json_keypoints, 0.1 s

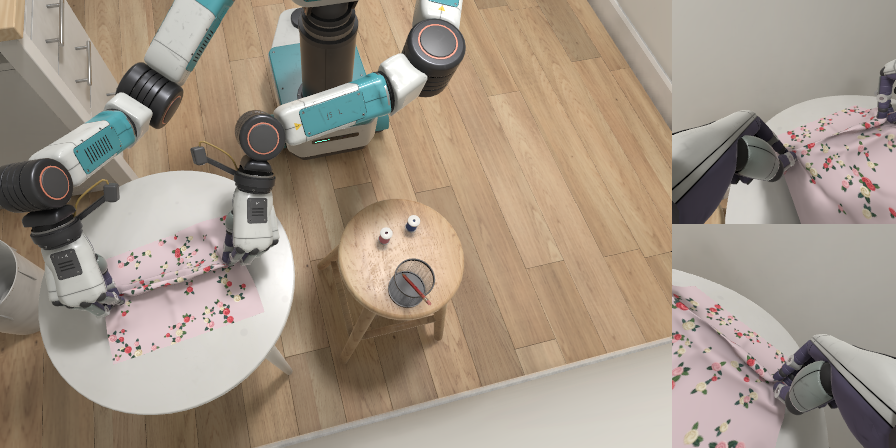R 684 -534 659, 9 1 -100, 99 8 9, 0, tips 16 44 120, 24 56 121, 7 55 122, -8 29 64, -17 31 56. L 659 -332 665, 12 -45 -89, -99 -8 -9, 0, tips 23 -50 120, 16 -58 121, 7 -34 72, -8 -28 64, -17 -31 56. Camera 937 -236 1387, -38 12 -92, 24 97 3
{"right": {"points": [672.8, -535.0, 778.1, 674.3, -534.7, 657.7, 694.1, -533.2, 659.6], "thumb": [16.1, 43.8, 120.2], "index": [23.7, 55.7, 121.4], "middle": [6.6, 54.8, 121.8], "ring": [-7.6, 28.6, 64.3], "little": [-16.7, 30.6, 56.3]}, "left": {"points": [644.7, -277.6, 771.6, 648.6, -332.3, 664.4, 668.5, -330.8, 666.2], "thumb": [22.7, -50.5, 120.5], "index": [16.4, -57.9, 121.4], "middle": [7.1, -33.8, 72.1], "ring": [-7.9, -28.5, 63.9], "little": [-17.2, -31.2, 56.2]}}

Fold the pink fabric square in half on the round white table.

{"right": {"points": [672.4, -536.6, 778.3, 673.6, -536.3, 657.8, 693.8, -534.8, 659.8], "thumb": [16.0, 51.8, 117.0], "index": [22.6, 51.2, 119.5], "middle": [6.1, 51.5, 120.3], "ring": [-8.0, 28.1, 63.0], "little": [-16.2, 30.4, 57.6]}, "left": {"points": [645.3, -278.0, 770.9, 649.0, -332.7, 663.7, 668.9, -331.2, 665.4], "thumb": [19.6, -77.2, 103.1], "index": [22.3, -27.5, 106.6], "middle": [6.6, -33.2, 70.5], "ring": [-8.0, -28.5, 62.7], "little": [-16.7, -30.4, 57.7]}}
